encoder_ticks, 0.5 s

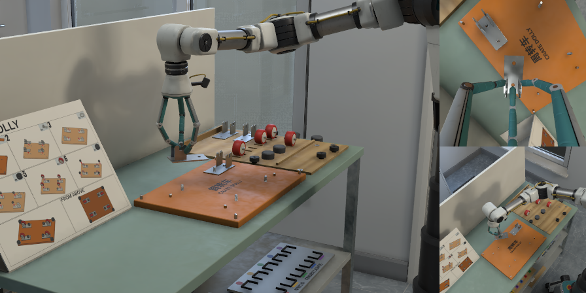R joints 67 42 -67 83 72 -96 -31, 645 -314 117, -3 -2 -100, 37 93 -3, 20, tips 0 -23 199, 20 14 199, -2 1 193. Torso joints 469. Base. Camera 1031 1456 636, -26 -93 -27, -96 27 0
2807,2526,1280,2988,2867,958,1690,20,0,-23,199,20,14,199,-2,1,193,469,0,0,2048

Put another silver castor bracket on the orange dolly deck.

2851,2359,1203,2833,2859,1004,1297,5,0,-8,195,6,-7,192,-2,1,193,469,0,0,2048
